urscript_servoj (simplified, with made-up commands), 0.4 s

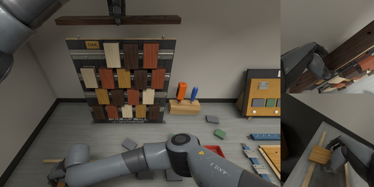R joints 62 -5 -92 76 54 -39 24, 321 320 22, -14 1 -99, 15 99 -1, 33, tips 16 11 124, 26 78 125, 6 44 72, -13 40 64. L joints 100 43 -52 77 70 -98 51, 661 73 579, 0 0 -100, -100 0 0, 52, tips 17 -11 123, 27 -80 125, 6 -80 125, -16 -80 121. Torso joints 711. Base. Head 0 40. Camera 136 0 676, 77 0 -64, 0 -100 0
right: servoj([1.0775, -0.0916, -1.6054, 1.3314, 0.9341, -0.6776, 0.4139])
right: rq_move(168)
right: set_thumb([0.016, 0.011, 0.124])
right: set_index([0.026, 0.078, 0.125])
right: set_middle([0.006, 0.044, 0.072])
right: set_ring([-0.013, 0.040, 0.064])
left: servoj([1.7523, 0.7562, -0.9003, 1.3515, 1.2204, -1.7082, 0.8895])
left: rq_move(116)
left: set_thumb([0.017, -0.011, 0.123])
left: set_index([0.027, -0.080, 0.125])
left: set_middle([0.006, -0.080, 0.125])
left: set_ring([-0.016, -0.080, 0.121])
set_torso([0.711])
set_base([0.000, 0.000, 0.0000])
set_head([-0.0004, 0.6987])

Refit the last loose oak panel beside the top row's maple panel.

right: servoj([1.1750, -0.0416, -1.6042, 1.4362, 0.9439, -0.6978, 0.5006])
right: rq_move(210)
right: set_thumb([0.018, 0.033, 0.121])
right: set_index([0.024, 0.057, 0.121])
right: set_middle([0.006, 0.044, 0.067])
right: set_ring([-0.013, 0.041, 0.059])
left: servoj([1.7532, 0.7563, -0.8997, 1.3532, 1.2204, -1.7097, 0.8909])
left: rq_move(156)
left: set_thumb([0.019, -0.038, 0.118])
left: set_index([0.028, -0.065, 0.123])
left: set_middle([0.005, -0.070, 0.122])
left: set_ring([-0.019, -0.078, 0.121])
set_base([0.000, 0.000, 0.0003])
